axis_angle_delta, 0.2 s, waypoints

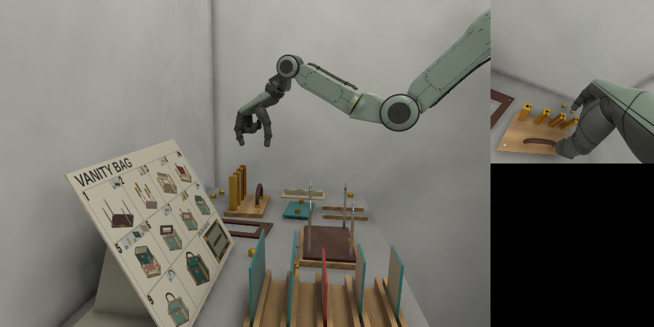R 732 284 221, -1 -1 -100, 95 31 -1, 50, tips 20 5 149, 20 95 150, 8 53 90, -13 48 80. Base. Camera -140 1135 373, 72 -67 -18, -68 -73 -1

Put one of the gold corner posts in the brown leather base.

position: 3.7 -1.6 -2.5; rotation: 0.10 -0.01 1.00 7.0; gripper: 3.7; thumb: 0.0 1.0 0.0; index: 0.0 -1.1 0.0; middle: 0.0 0.0 0.0; ring: 0.0 0.0 0.0
base: 0.1 0.0 -0.1
